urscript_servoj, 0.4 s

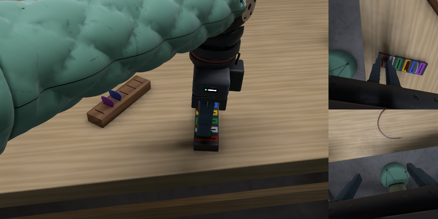R joints 104 23 -83 108 -74 97 -93, 638 71 217, 0 0 -100, 0 -100 0, 110. L joints 119 61 -123 112 97 -80 120, 712 387 46, 2 6 -100, 96 -29 0, 13. Torso joints 479. Camera 250 529 463, 77 -13 -63, -19 -98 -3
servoj([1.8198, 0.4076, -1.4564, 1.8922, -1.2915, 1.6955, -1.6256]) # right
rq_move(0) # right
servoj([2.0834, 1.0650, -2.1464, 1.9589, 1.6886, -1.4021, 2.0963]) # left
rq_move(224) # left
set_torso([0.479])

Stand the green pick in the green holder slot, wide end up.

servoj([2.0672, 1.0658, -2.1479, 1.9592, 1.6761, -1.3901, 2.1058]) # left
